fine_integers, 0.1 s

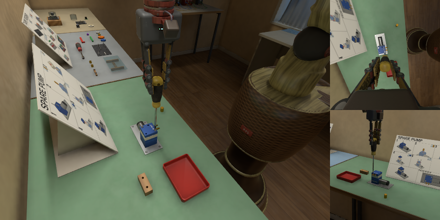R 619 -115 269, 0 1 -100, -98 20 1, 31. Camera 835 240 533, -44 -62 -66, -85 53 6
61924,-11538,26940,-19855,24340,123,3088

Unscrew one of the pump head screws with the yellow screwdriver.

61938,-11553,26972,-14354,27915,53,19
